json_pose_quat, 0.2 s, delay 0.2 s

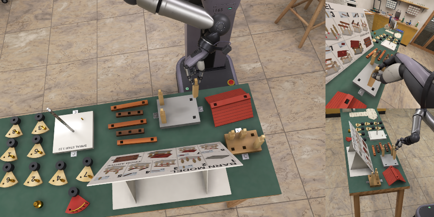R 462 -176 180, 53 3 -85, 6 -100 0, 1, tips 12 29 104, 13 47 106, 6 38 53, -9 36 47. Base. Camera 930 -272 958, -44 -3 -90, 11 99 -9
{"arm": {"position": [0.462, -0.176, 0.180], "rotation": [0.009, -0.961, -0.026, -0.275], "gripper": 0.001, "thumb": [0.012, 0.029, 0.104], "index": [0.013, 0.047, 0.106], "middle": [0.006, 0.038, 0.053], "ring": [-0.009, 0.036, 0.047]}, "base": [0.000, 0.000, 0.000]}

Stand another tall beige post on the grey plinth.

{"arm": {"position": [0.446, -0.187, 0.140], "rotation": [-0.009, -0.962, 0.030, -0.272], "gripper": 0.000, "thumb": [0.013, 0.038, 0.102], "index": [0.014, 0.039, 0.103], "ring": [-0.008, 0.035, 0.048]}}
